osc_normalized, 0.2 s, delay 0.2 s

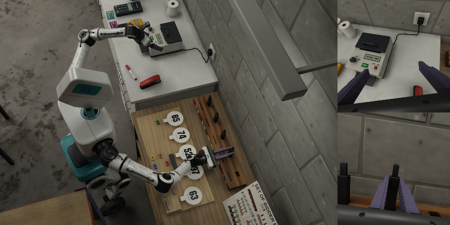R 711 -476 121, 97 -23 0, -23 -97 0, 25. L 618 292 361, 61 9 -79, 14 -99 0, 128. Base. Camera -86 -936 2058, 27 39 -88, 86 -51 4

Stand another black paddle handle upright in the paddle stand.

[-0.002, 0.001, -0.013, 0.000, 0.000, 0.000, 0.35, 0.000, 0.000, 0.000, 0.000, 0.000, 0.000, -1.00, 0.000, 0.000, 0.000]
